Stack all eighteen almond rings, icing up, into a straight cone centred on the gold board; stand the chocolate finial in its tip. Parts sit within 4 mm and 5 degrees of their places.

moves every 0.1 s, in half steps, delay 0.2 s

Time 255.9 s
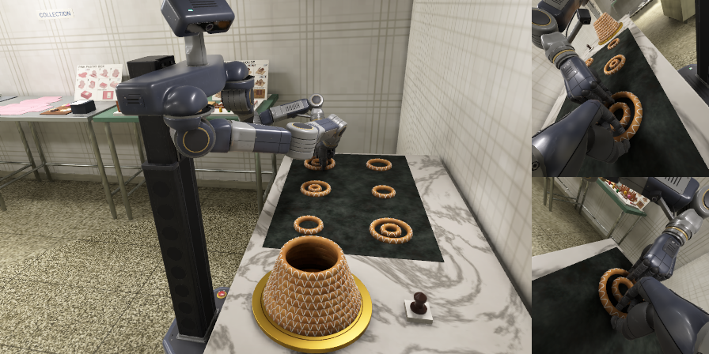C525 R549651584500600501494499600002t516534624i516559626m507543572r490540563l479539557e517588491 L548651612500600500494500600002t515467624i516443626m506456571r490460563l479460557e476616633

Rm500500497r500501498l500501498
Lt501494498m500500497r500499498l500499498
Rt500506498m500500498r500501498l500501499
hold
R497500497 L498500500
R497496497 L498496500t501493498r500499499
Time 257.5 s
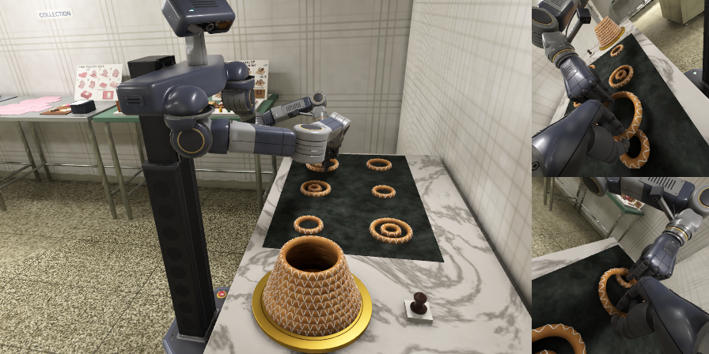C525 R549644567501600501496500600001t516535624i516559626m507544566r490541558l478541553e521583471 L548645596500600500496500600002t515466624i516442626m507456565r490459558l479459553e479617632

R490498392500504502500 L494498393500504500500e538514479
R490500392500504502500 L494500391500504500500e544510476
R489500390498506500500 L494498391500506498500e548508475
R487498390498506500500 L492498391500506498500e553506472
R485498391500506500500 L492500391500506500500e558504466
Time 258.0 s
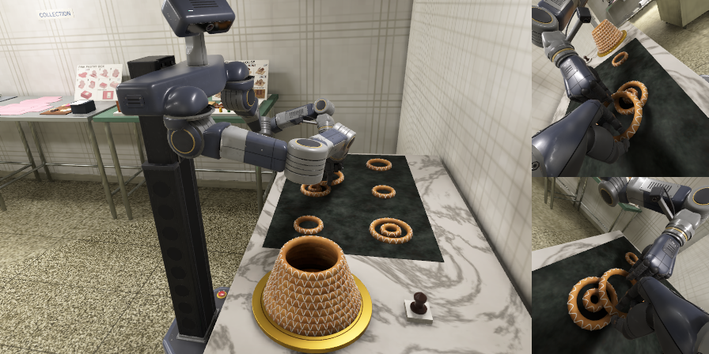C525 R548644537500600501500499600001t516535624i516559626m507544566r490541558l478541553e515583442 L548645566500600501500499600002t515466624i516442626m507456565r490459558l479459553e489621626

R483500391500506500500 L490500392498506500500t501496499e559500462
R481500391498506502500 L488498392498506498500e561498460
R482500393498506502500 L488498392500506498500e563494453
R480498394498506500500 L486500392500506500500e566492446
R478498394500506500500 L486500392500506500500e562490441
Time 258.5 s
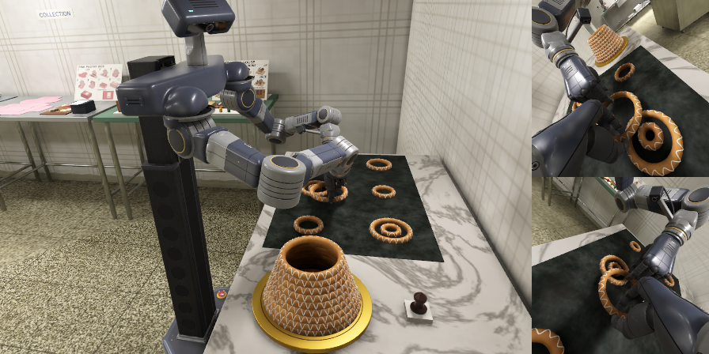C525 R543644505500600500507499600001t515535624i516559626m507544566r490541558l478541553e500583419 L545645534500600500507500600002t515465624i516442626m507456565r490459558l479459553e505622617

R478500394500506500500 L484498393500506498500e559490435
R476500395498506500500 L482498393500506498500e556488430
R474498395498506500500 L480500394498506500500e551486425
R474496395498506500500 L480498396498506500500e545482420
R475488397500506502500 L481488398500506498500e544476416
